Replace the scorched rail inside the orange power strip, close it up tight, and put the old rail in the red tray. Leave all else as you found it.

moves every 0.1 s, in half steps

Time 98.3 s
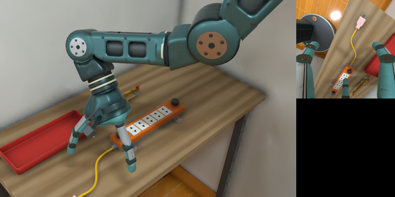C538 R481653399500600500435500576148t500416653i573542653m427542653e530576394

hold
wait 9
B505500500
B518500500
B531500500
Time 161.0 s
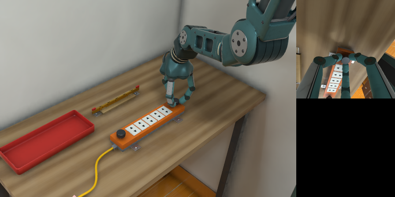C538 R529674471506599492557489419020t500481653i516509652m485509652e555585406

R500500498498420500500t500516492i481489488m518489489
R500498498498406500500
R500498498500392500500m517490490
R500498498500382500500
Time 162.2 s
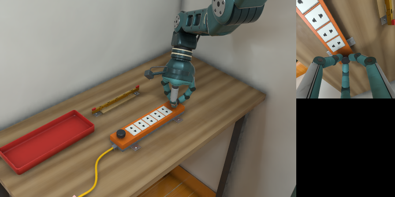C538 R529674471502599511518489598018t500482652i515509652m486508651e547575431

R501498498500378500500
R500498498500376498500
R500498498500376498500
R500498498500378500500
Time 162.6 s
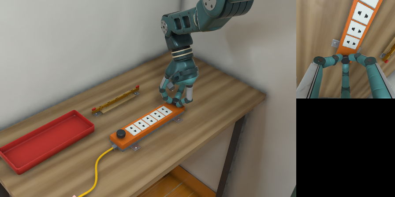C538 R529674471493599508438489577018t500482652i515509652m485508652e543574432

R500498498502378500500
R500498498502376500500
R500498498502376500500
R500498498502378500500
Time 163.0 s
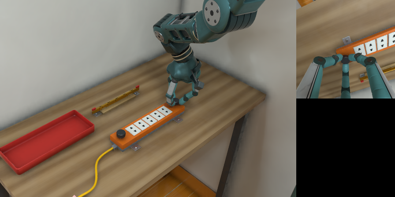C538 R529674471489599500401489504018t500482652i515509652m485508652e543579423

R500498498502378501500
R500498498500378502500
R500498498502376501500
R500498498502380501500
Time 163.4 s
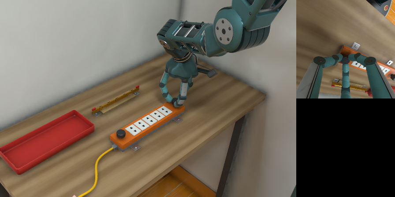C538 R529674471493599491432489428018t500482652i515509652m485508652e549583412

R500498498502384501500
R500498498502394501500i482488489
R500498498502404501500i482488489
R500498498500414502500i482488489m517489490
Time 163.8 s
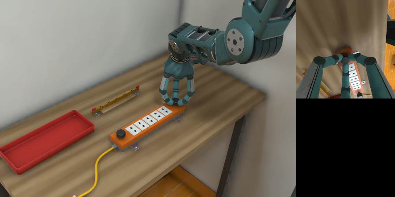C538 R529674471501599489500489401018t500482652i515508652m486508652e553585406

R500498500500440502500i482488489m517489490
R500498500503472503500i482488489m517489490
R500498500503492503500i482488489m517489490
Ri482488489m517489490
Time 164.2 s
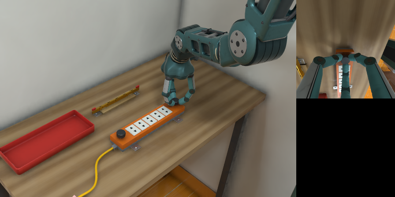C538 R529674471504599490527489404018t500482652i515508652m486508652e554585405

Ri482488489m516489490
Rt500513494i484489490m515490491
R500498500500506500500t500506497i493495496m507495496
R500498500500514500500t500499500i500500501m500500501
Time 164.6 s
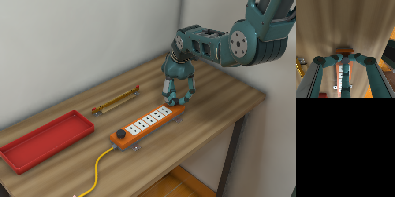C538 R529674471503599490526490404018t500482652i515509652m485508652e554585405

R502498500500536500500t500499500i501501500m499500500
R502500500500562500500t500499500i501501500m499501500
R501500498500580500500t500498499i502501499m498501499
R500500498500594500500t500498499i503502499m498501499
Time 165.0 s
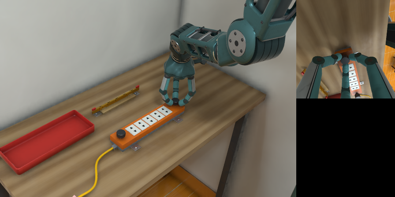C538 R529674471499599489489489401023t500479652i516509652m483510652e553585406

R500500500500608500500t500498500i502501500
R499500502500616500500
R500500500500622500500i502501500m498501500
R500500500500622500500i502501500
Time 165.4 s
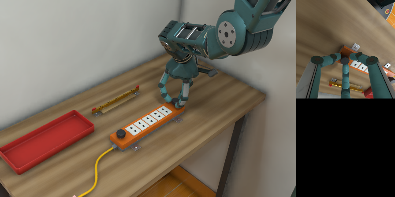C538 R529674471491599493422489438027t500477652i519511652m482511651e548583413

R500500500500622500500m498501501
R500498500500622500500i501501501
R500498498498622500500
R500500498498622500500t500499500
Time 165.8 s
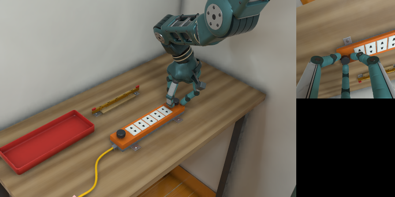C538 R529674471489599502402489519030t500477652i521512652m480512652e543578424

R500500500498622500500
R500498500500622500500
R498498500500620500500
R498500500498622500500
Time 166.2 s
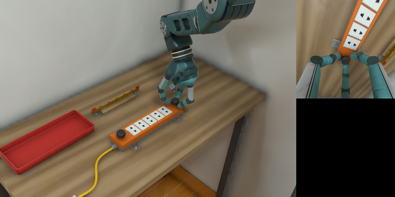C538 R529674471494599510451489586031t500476652i521512653m480512652e543574432

R500500500498622500500
R500500500500622500500
R500500500500620500500
R500500500500620502500
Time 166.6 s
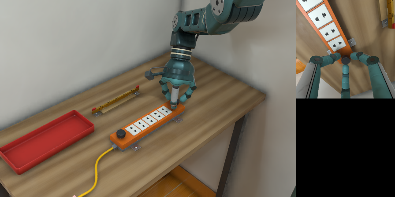C538 R529674471504599511533489594031t500476652i521512653m480512652e548576430

R500500500500622502500
R500500500500622500500
R500500500500620500500
R500500500500620500500
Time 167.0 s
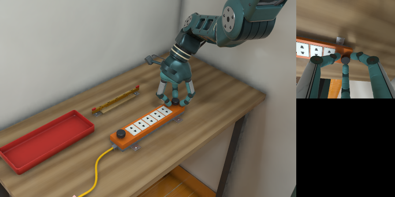C538 R529674471511599504592489537031t500476652i521512653m480512652e553581420

R500502500500622502500
R500500500500620502500
R500500500502614500500
R500500500502604500500
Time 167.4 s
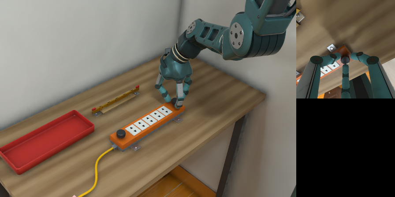C538 R529674471510599495589489456031t500476652i521512653m480512652e555584410

R500500500502594500500
R500500500500588500500
R499500502500564500500
R498500500500532502500
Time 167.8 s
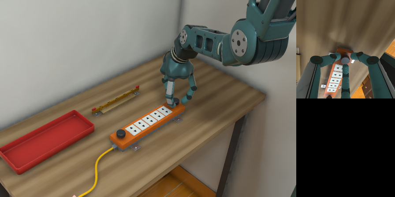C538 R529674471506599491549489414031t500476652i521512653m480512652e555585406

hold
hold
Ri499499500
R500500500500498500500t500504500i495497500m504498500
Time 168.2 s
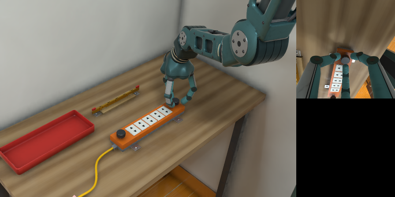C538 R529674471505599491546490412030t500476652i520512653m480512652e555585405

R500500500500496498500
R500500500500492500500t500504500i495497500m504497500
R498500500500482500500t500504500i496498500m504497500
R500500498500458500500t500504500i499499500
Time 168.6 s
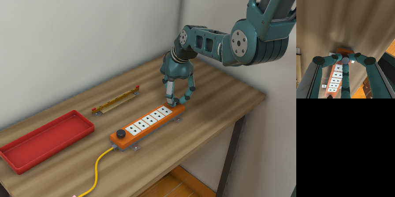C538 R529674471506599491554489417021t500480653i516509653m484509653e555585406

R500500498500434500500t500502499i495497497m504498498
R500502498500416500500t500507496i488493493m510494494
R500502498500402500500t500511494i484491490m514492491
R500500498500390500500i485491492m512493493
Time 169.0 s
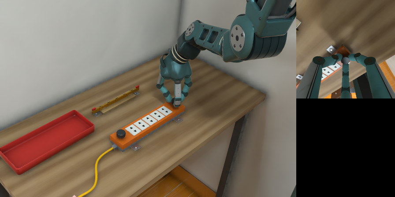C538 R529674471510599496592489463018t500481652i515509652m486508651e555584409

R500500498500382500500t500512494i483490490m514492492
R500498498500378500500t500513494i482489489m515491491
R500498498498378500500t500515493i480488488m517490490
R500498498498378500500
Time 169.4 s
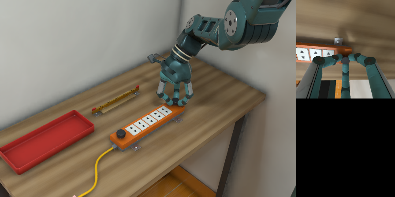C538 R529674471509599505589489545018t500482651i515509652m486508651e553582419

R500498498500376500500
R500498498500376498500i480488488
R499498496500378498500
R499498496500378498500
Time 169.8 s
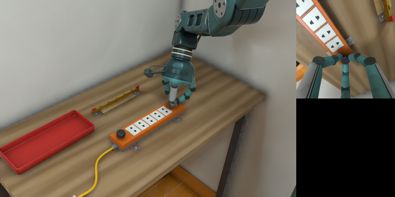C538 R529674471502599511524489596018t500482651i515508652m486508652e549576430

R501498498500378498500
R501498498500378498500
R501498498500376498500
R501498498500376498500
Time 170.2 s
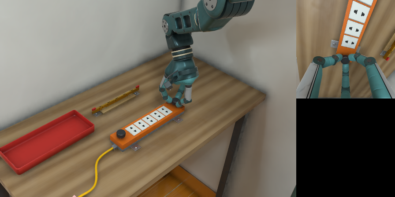C538 R529674471493599509443489581018t500482651i515508652m486508652e543574433

R501500498500376500500
R501500498502378500500
R501498498502378500500
R501500498502376500500
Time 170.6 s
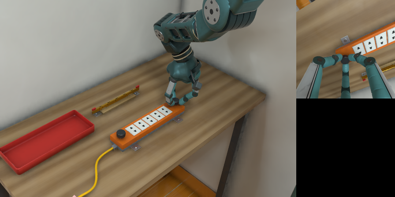C538 R529674471489599500401489511018t500482652i514508652m486508652e543578425

R502500500502376500500
R500498498502376500500
R500498498502376500500
R500500500502376501500
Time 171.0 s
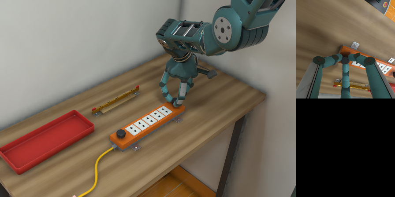C538 R529674471493599491428489432018t500481652i514508652m486508652e547582415

R500500500502382501500
R500498498502386501500
R500500498502396501500
R500500500503406503500
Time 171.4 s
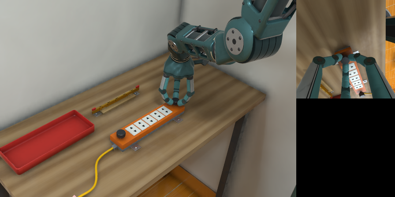C538 R529674471501599488494488401017t500481652i514508652m486508652e552585407

R500498500503418503500i481488488
R500498500502444501500i481488488
R500500500502476501500i481488488
Ri481488488
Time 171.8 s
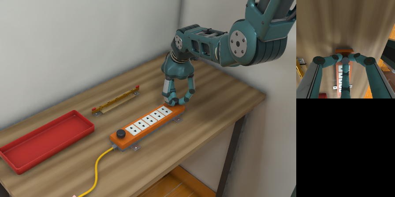C538 R529674471504599490527489404017t500481652i514508652m486508652e554585405

Ri481487488
Rt500512494i485490491m514492492
R500498500500508500500t500505498i494496497m506497497
R500498500500518500500t500499500i501500500m499500500
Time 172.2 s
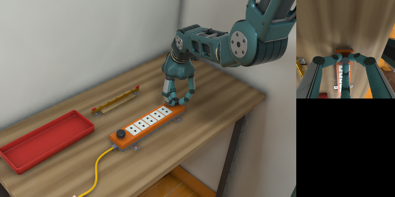C538 R529674471503599490523489403019t500481652i515509652m485508652e554585405

R500500500500542500500t500499500
R502500500500566500500t500498500i501501500m499501500
R502500500500582500500t500498500i502501500m498501500
R500500500500596500500t500498500i503501500m498501500
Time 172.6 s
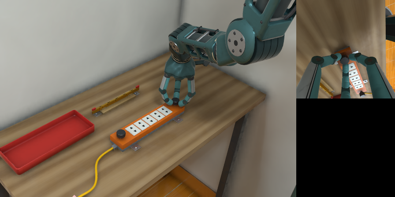C538 R529674471498599489477489403024t500478652i517510652m483510652e553585406

R498500500500608500500t500498499m498501499
R499500502500618500500
R500500500500622500500t500501500i502501500m498501500
R500500500500622500500t500501501i502501500
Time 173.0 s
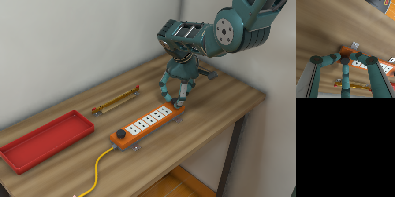C538 R529674471491599495414489451028t500477652i519511652m481511652e548583414

R500498500500622500500t500500501i502501500m498501501
R500498500500622500500
R500500498498622500500
R500500498498622500500
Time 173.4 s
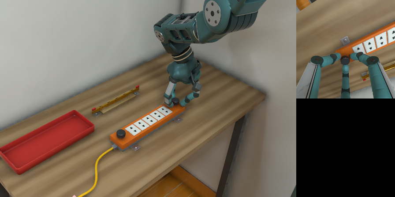C538 R529674471489599504406489533030t500477652i520512653m480512652e543578424

R500498500498622500500
R500498500500622498500
R500500500500620500500
R500500500500620500500
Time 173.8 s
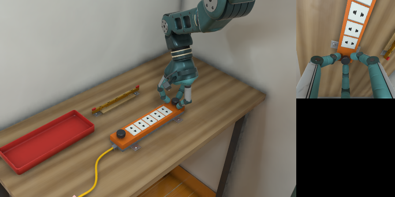C538 R529674471496599510464489592030t500477652i520512653m480512652e543574432

R500500500498622500500
R498500500498622500500
R498500500500622502500
R500500500500620502500
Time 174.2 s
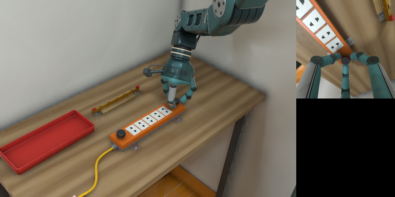C538 R529674471505599510547489588030t500477652i520512653m480512652e548576430

R500500500500622500500
R500500500500622500500
R500500500500620500500
R500500500500620500500
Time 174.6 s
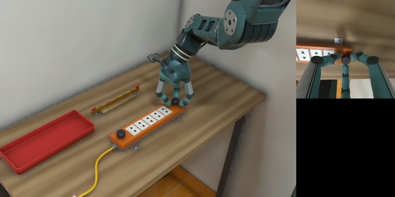C538 R529674471511599502597489523030t500477652i520512653m480512652e553581419

R500500502502622500500
R500500500502618500500
R500500500502614500500
R500500500502604501500
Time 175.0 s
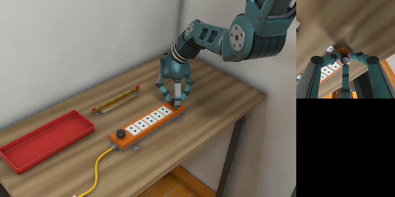C538 R529674471510599494583489445030t500477652i520512653m480512652e555584409

R500500500502592501500
R500502500500584502500
R498502500500558500500
R498500500500526500500
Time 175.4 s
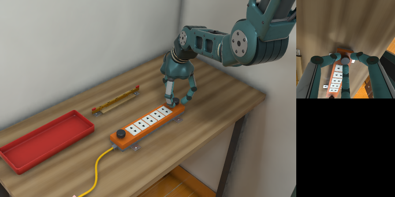C538 R529674471505599491547489412030t500477652i520512653m480512652e555585406

R498498500500506500500
hold
hold
R500500498500498500500t500502500i498499500m501499500
R500502498500494500500t500505500i496497500m504498500
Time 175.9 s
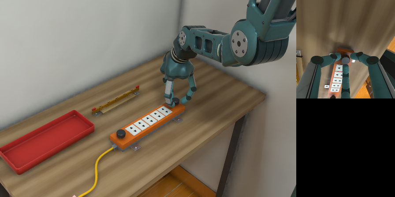C538 R529674471505599491547490412029t500477652i520511653m480511652e555585405

R500500500500490500500
R500500502500484500500t500505500i495497500m504498500
R502500500500460500500t500501500i498499500m502499500
R500500498500434500500t500505498i494496497m505497498
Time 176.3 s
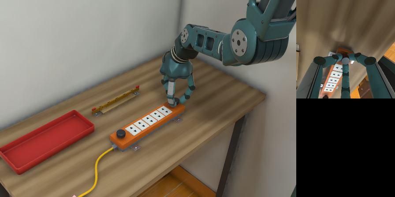C538 R529674471507599492564490423022t500480653i516509653m483510653e555585406

R499500496500416500500t500508496i490494494m510494495
R500500498500402500500t500512494i486492492m513492492
R500500498500390500500t500512494i486492492
R500500498500382500500t500514494i484491491m514492492
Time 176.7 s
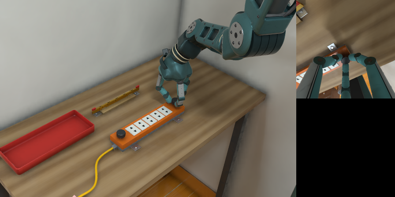C538 R529674471511599499598489483018t500482652i515509652m486508651e555584411

R500498498500378500500t500515493i482489489m515491491
R500498498500376500500t500515492i481489488m516490490
R500498498498376499500
R500498498498378499500
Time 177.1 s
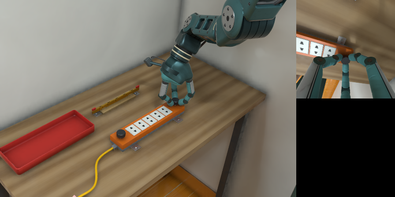C538 R529674471508599507577489563018t500482652i515509652m486508651e552580422

R500498498500378500500
R501498498500378500500
R501498498500378498500
R500498498500378498500
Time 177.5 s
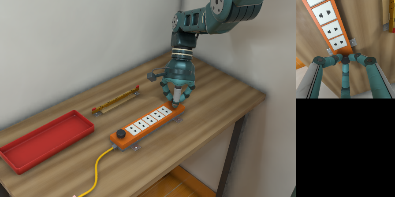C538 R529674471500599511503489599018t500482652i515509652m486508651e547575431

R500498498500378498500
R501498498500378500500
R501498498500378500500
R501500498502378500500
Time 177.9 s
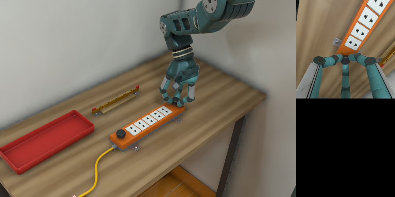C538 R529673471491599507427489567018t500482652i515509652m486508651e543574431

R500502498501376498500
R500502500501376498500
R500500500502378500500
R500500500502378501500i483489489
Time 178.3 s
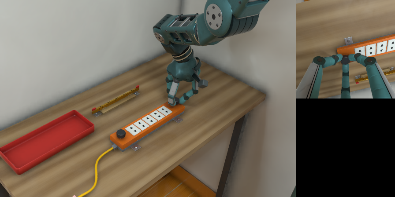C538 R529673471489599498401489489018t500482652i515508651m486508651e544579422

R500500498502376500500
R500500500502376500500i483489489
R500502500502378501500i483489489m516490490
R500502498500382502500i483489489
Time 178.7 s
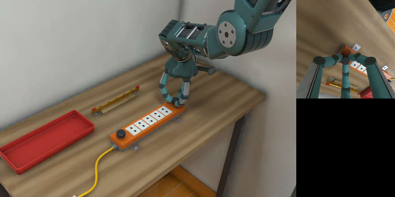C538 R529674471494599490443489418018t500482652i515508651m486508651e549583412

R500500498502386501500i483488489
R500500498502396501500i483488490m516490491
R500500498502406501500i483488490m515490491
R500500500502416501500i483488490m515490491
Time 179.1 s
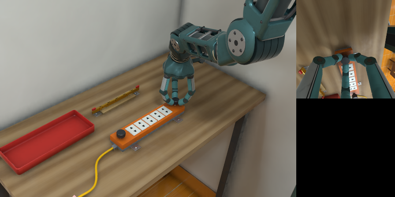C538 R529674471502599489510489401018t500482652i515508652m486508651e553585406

R500500500503446503500i483488489m515490491
R500500500501478504500i483488489m515490491
R500498500500496502500i483488489m515490491
Ri483488489m515490491
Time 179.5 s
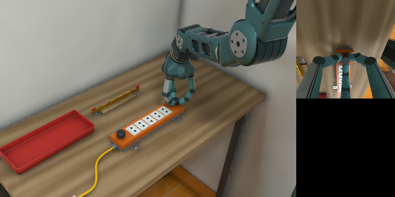C538 R529674471503599490527489404018t500482652i515508652m486508651e554585405

Rt500511495i488491493m510493494
Rt500509496i491493495m508494496
Rt500503499i496497499m503498499
Rt500499500i501500500m501500500
Rm499500500
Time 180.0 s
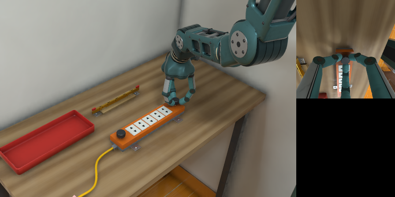C538 R529673471503599490527489404020t500480652i516509653m485509652e554585405

Rt500499499i501501499m499501499
Rt500498499i502501499m498501499
Rt500495500i505503500m495503500
Rt500489501i510506501m490506501
